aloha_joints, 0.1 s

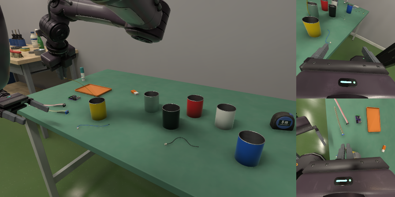R joints 69 20 -71 88 -69 -36 -100, 581 31 214, 45 26 -86, 81 -52 27, 5. L joints 66 47 -104 74 -27 56 -142, 467 108 103, -18 -91 -38, -98 14 14, 110. Torso joints 831. Camera -130 -308 421, 91 0 -41, -1 -100 -3
[1.147, 0.812, -1.819, 1.298, -0.478, 0.979, -2.478, 1.00, 1.202, 0.352, -1.243, 1.534, -1.210, -0.626, -1.738, 0.05, 0.831]

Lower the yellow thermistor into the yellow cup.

[1.147, 0.812, -1.819, 1.298, -0.478, 0.979, -2.478, 1.00, 1.178, 0.361, -1.263, 1.527, -1.161, -0.634, -1.772, 0.00, 0.831]
